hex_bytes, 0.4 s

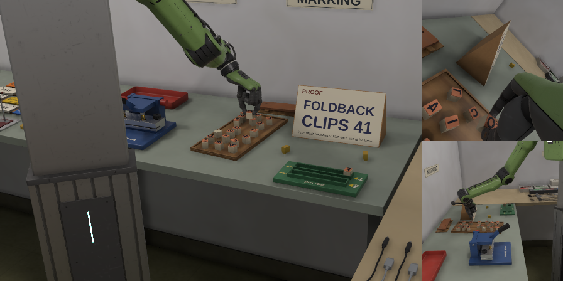R 81 736 1877, -2 99 -17, 88 -6 -47, 8, tips 15 31 124, 15 63 125, 6 44 64, -10 42 56. Base. Camera 813, -3 41 91, 100 6 0

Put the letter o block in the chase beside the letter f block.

7EAB017DB69A8C63DCFFF800800800800800800800800800800800800800800800
